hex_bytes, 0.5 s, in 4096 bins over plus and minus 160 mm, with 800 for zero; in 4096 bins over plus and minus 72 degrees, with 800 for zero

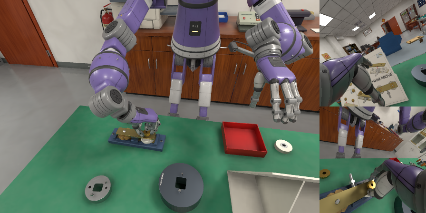R -70 473 417, -1 100 1, 88 0 48, 19, tips 14 29 124, 24 63 125, 6 62 125, -10 43 56. L 259 307 332, -8 91 -42, -2 42 91, 96, tips 15 12 123, 21 -106 124, 4 -106 125, -13 -107 122. Base. Camera 534, -3 65 76, 100 5 0

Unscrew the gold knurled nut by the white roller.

80380880F7FE7FCBD4B5E7EC75D81B81388A8177FF88481A8007F680D800800800800800800000800800800800800800800800800800800800800800800
